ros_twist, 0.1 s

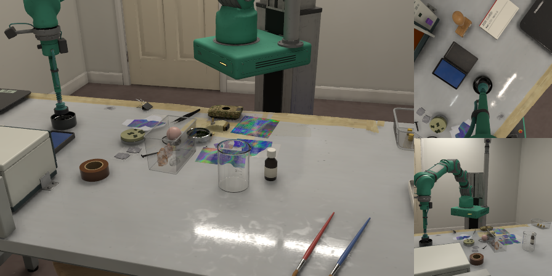R 744 144 50, 0 0 -100, 0 -100 0, 0. Camera 962 1408 539, -43 -79 -44, -87 49 -3

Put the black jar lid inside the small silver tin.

twist: {linear: {x: 0.003, y: 0.000, z: -0.032}, angular: {x: 0.00, y: 0.00, z: 0.00}}
gripper: {position: 0.000}
